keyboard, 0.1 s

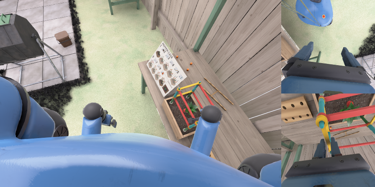R 389 695 183, 43 89 15, -33 1 94, 21. L -198 719 162, 0 100 0, -98 0 19, 94. Base. Camera 1738, 0 90 44, 100 0 0

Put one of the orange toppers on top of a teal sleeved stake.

R> r12
